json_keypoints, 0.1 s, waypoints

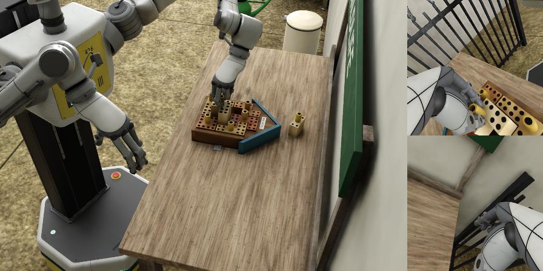R 515 -224 312, 0 0 -100, 100 0 0, 104, tips 9 -10 133, 25 112 135, 7 113 135, -11 113 131. L 478 250 121, -1 1 -100, -3 100 1, 11, tips 16 -37 134, 25 -65 136, 7 -65 135, -11 -40 67. Camera 1049 -650 994, -42 58 -70, 82 58 -1
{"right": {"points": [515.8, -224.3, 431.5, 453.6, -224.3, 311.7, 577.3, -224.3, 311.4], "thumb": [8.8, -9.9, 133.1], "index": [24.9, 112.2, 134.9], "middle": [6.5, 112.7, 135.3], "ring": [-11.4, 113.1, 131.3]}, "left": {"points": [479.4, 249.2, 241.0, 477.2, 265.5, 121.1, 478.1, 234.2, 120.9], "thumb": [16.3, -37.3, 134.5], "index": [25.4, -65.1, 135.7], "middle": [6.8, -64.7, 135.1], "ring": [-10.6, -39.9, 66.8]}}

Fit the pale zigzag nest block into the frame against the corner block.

{"right": {"points": [515.6, -224.8, 431.6, 453.6, -224.9, 311.6, 577.3, -224.8, 311.5]}, "left": {"points": [479.4, 249.2, 231.0, 477.4, 259.8, 111.1, 478.0, 239.8, 111.0], "thumb": [17.4, -46.3, 132.1], "index": [24.5, -60.8, 133.8], "middle": [6.6, -61.0, 133.6], "ring": [-10.6, -41.4, 66.6]}}
